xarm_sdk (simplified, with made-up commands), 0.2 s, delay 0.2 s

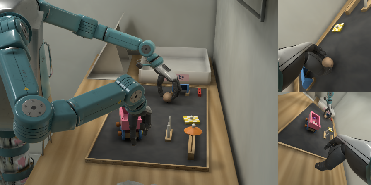R 433 -279 132, 0 0 -100, 57 82 0, 39, tips 15 9 124, 15 84 126, 6 44 74. L 631 264 43, 1 0 -100, -86 51 -1, 36, tips 15 -21 124, 24 -71 126, 7 -72 125. Base. Camera 251 -1559 791, 13 92 -37, 99 -13 1
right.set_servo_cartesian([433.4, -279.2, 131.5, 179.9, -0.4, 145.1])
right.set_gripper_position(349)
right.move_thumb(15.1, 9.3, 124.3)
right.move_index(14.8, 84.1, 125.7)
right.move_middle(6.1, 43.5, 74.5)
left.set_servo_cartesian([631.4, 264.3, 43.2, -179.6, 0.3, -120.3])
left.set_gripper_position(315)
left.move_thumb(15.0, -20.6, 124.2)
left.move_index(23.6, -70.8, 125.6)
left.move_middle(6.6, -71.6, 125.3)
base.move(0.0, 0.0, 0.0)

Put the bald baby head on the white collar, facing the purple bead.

right.set_gripper_position(350)
right.move_thumb(14.7, 9.3, 124.6)
right.move_index(14.9, 84.3, 125.7)
right.move_middle(6.2, 43.6, 74.6)
left.set_servo_cartesian([630.3, 262.8, 63.1, -179.6, 0.3, -120.8])
left.set_gripper_position(182)
left.move_thumb(15.9, -31.1, 122.4)
left.move_index(22.9, -64.7, 124.5)
left.move_middle(6.6, -66.7, 124.2)
base.move(0.0, 0.1, 0.0)
